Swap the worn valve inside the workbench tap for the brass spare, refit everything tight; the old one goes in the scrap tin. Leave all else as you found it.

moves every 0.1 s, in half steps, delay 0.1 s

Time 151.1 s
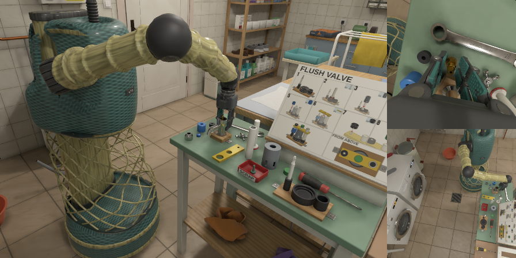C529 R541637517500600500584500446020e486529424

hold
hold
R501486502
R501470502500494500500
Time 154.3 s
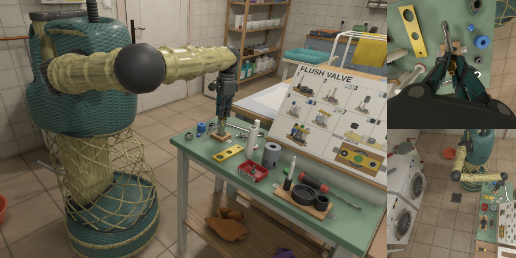C529 R536614499500600500469500595015e472541398

hold
R502502499500520500500
R502500499500542500500
R502500499500570500500e499488503
R502500499498592501500
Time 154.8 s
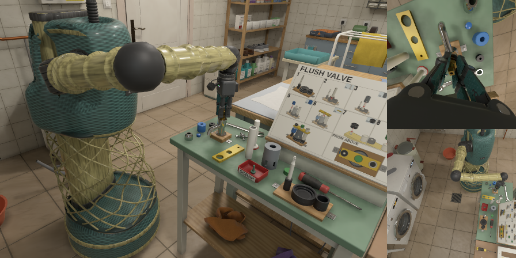C529 R536614499500600501483500599015e471540398

R502500499498602501500
R502500499500604500500
R502500499500604500500
R502500499498604501500
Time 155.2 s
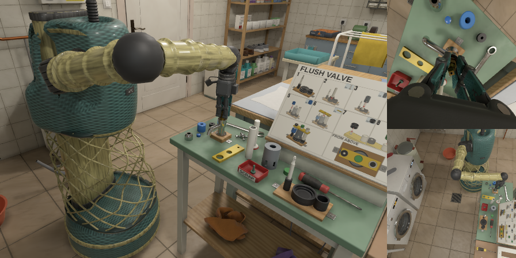C529 R536614499500600501553499585015e471535399

R500500500498604501500e496474509
R500500500500606500500
R500500500500604500500
R500500500498604501500
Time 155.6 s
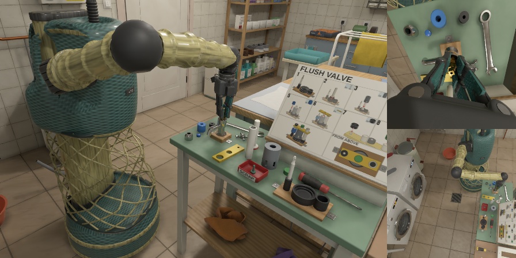C529 R536614499500600501597500524015e470529401

R500500500498604501500
R500500500500606500500
R500500500500608500500
R500500500498608501500
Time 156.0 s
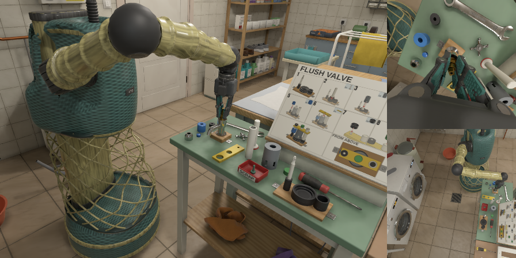C529 R536614499500600501585500448015e469521405

R500500500500608500500e495464521
R500500500500608500500
R500500500500608500500
R500500500498608501500
